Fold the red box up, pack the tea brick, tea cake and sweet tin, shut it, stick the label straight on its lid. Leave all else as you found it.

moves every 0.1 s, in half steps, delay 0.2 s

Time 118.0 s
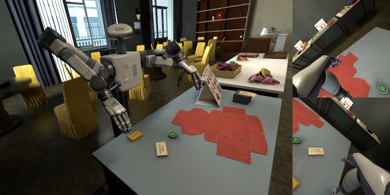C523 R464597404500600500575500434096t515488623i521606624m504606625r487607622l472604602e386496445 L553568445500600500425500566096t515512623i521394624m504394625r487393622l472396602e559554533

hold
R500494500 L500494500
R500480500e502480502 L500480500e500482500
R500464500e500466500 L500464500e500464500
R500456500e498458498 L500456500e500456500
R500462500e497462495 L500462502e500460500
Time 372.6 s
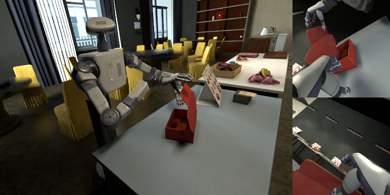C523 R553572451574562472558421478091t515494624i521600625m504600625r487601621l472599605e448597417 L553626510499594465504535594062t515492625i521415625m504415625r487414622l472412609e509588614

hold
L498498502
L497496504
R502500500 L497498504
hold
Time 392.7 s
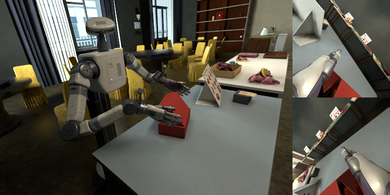C523 R526595435570518569563530428030t556604574i527644597m504653602r483644598l460623585e398605407 L548593493509523403406471484029t556396574i527357597m504347602r483356598l460377585e500598612

R481490448484470511500 L494472491531520495500
R481490450484470511500 L494474489533522496500
R482490452484470511500 L492478486533522498500
R482490452484468511500 L491478482531520497500
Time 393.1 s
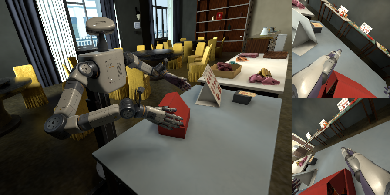C523 R520592422549533580577528442030t556604574i527643597m504653602r483645598l460623585e396586392 L546586492495547412403477493029t556396574i527357597m504347602r483355598l460377585e513586610

R485490459486472510500 L491482480531520497500
R492494478491484504500 L491484480531520497500
R497500493 L490486478531520497500
L488490476531520495500
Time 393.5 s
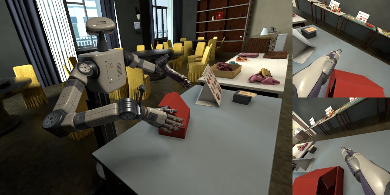C523 R515591412528545585585528456030t556604574i527643597m504653602r483645598l460623585e400581389 L544583489484566427402479503029t556396574i527357597m504347602r483355598l460377585e523580601

L487492471531522495500
R500500500 L485496469531522497500
L485498469531520497500
L485500469531520497500
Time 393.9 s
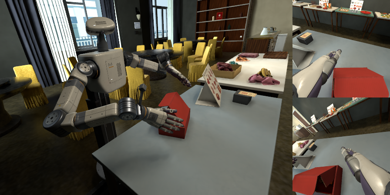C523 R515591411526547584586528458030t556604574i527643597m504653602r483645598l460623585e400580389 L541581485476581447403480513029t556396574i527357597m504347602r483355598l460377585e531576588

L484502467531520497500
L482504464531520495500e519464428
L482506462529520495500e518452434
L482508462531520497500e516444436
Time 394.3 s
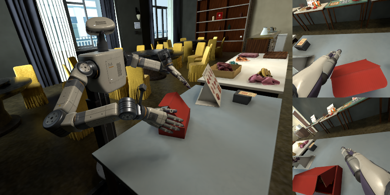C523 R515590412526547584586528458030t556604574i527643597m504653602r483645598l460623585e400580389 L538581479471591471405477523029t556396574i527357597m504347602r483355598l460377585e537570573

L482508462531520497500e511444437
L482506462531520497500e506440432
L483506469527518497500e502450443
L491504482515510497500e500470467
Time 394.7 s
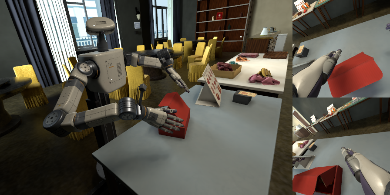C523 R515590411526547584586528458030t556604574i527643597m504653602r483645598l460623585e400580389 L534583472471596497409473531029t556396574i527357597m504347602r483355598l460377585e540559558

hold
hold
hold
hold
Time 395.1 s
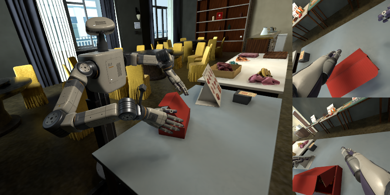C523 R515591411526547584586528458030t556604574i527643597m504653602r483645598l460623585e400580389 L532584468473596512411471535029t556396574i527357597m504347602r483355598l460377585e540552550

L498500498
L498500498
R500498500
hold
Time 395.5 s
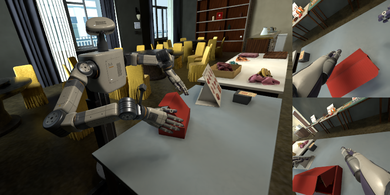C523 R515590411526547584586528458030t556604574i527643597m504653602r483645598l460623585e400580389 L532584469473596512411471535029t556396574i527357597m504347602r483355598l460377585e540552551

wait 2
Lt501501501
Lt513511507i499506507m500504504r500501501
Lt523538524i497516516m500515513r501507508l501502502
Lt510567541i496525521m500529519r503517515l504505506
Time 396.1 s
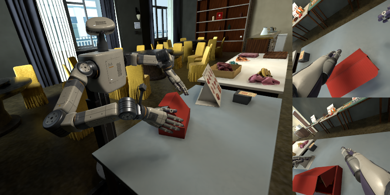C523 R515590411526547584586528458030t556604574i527643597m504653602r483645598l460623585e400580389 L532584468473596511411471535029t556396574i527357597m504347602r483355598l460377585e540552550

Lt472587544i496526518m500534517r504522517l508511512
Lt440581527i497520511m500531510r504528515l510514513
Lt448551509i498513506l507510509
Lt471526498r501514505
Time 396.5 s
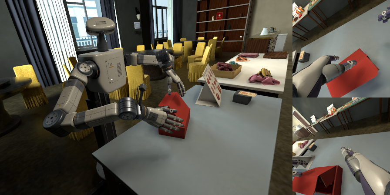C523 R515590411526547584586528458030t556604574i527643597m504653602r483645598l460623585e400580389 L532584468473596511411471535066t569459615i523381618m504375621r485371612l464382591e540552550

Lt490509497l502504503
hold
L502508498502500502500t498495501i500507501m500506500r500506500l501504502
L512532492503500509500e501494504
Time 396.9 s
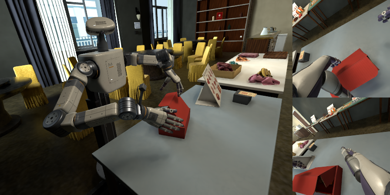C523 R515590411526547584586528458030t556604574i527643597m504653602r483645598l460623585e400580389 L532584468473596511411471535096t518510624i521393624m504393625r488392621l471395601e540552550

L520552489504500513500i500504501m500505500r500505500
L522556490506500513500t500495501i500502501m500500501l500501501
L516552493504502511500t500499500i500500501m500501500
L507544495
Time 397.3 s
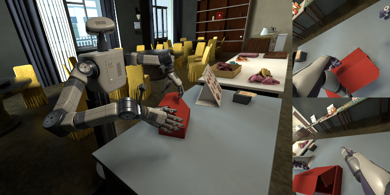C523 R515590411526547584586528458030t556604574i527643597m504653602r483645598l460623585e400580389 L534590467468594513412466534093t515507624i521400625m504399625r488399621l472399604e540552551

L502532498e499510504
L498516500t500501500
L500504500i500500499
Lt500499501i500499500m500501501
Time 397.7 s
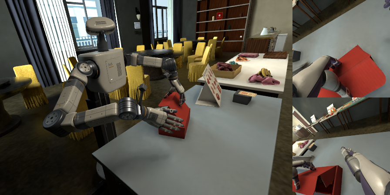C523 R515590411526547584586528458030t556604574i527643597m504653602r483645598l460623585e400580389 L536599466464592515415461534091t515506624i521400626m504400625r488400622l472400605e539557550

Lt500494501i500501500m500503500r500505500l500504502
L498502502500498498500i500502501
L493506503496498491500i500503501
L489510504493500484500t500496501i500503501m500503501r500502500l500502501
